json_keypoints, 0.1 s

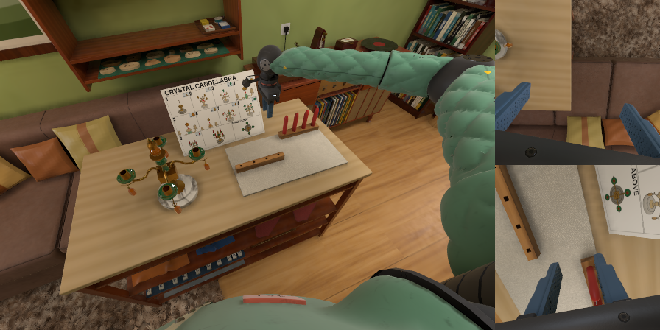R 820 -246 192, 0 0 -100, 99 15 0, 40. L 539 597 556, 0 0 -100, 0 100 0, 110. Base. Head -9 50. Camera 137 -67 702, 63 -8 -78, -16 -99 -3
{"right": {"points": [819.6, -246.0, 311.6, 789.9, -250.9, 191.6, 849.4, -241.8, 191.6]}, "left": {"points": [538.9, 596.7, 676.4, 538.5, 661.8, 556.4, 538.7, 531.8, 556.3]}, "base": [0.0, 0.0, 0.000], "head": [-0.163, 0.875]}

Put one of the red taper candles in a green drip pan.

{"right": {"points": [831.9, -298.7, 299.3, 801.9, -303.9, 179.4, 861.2, -294.3, 179.3]}, "left": {"points": [537.3, 599.1, 677.2, 536.8, 664.1, 557.2, 537.4, 534.1, 557.2]}}
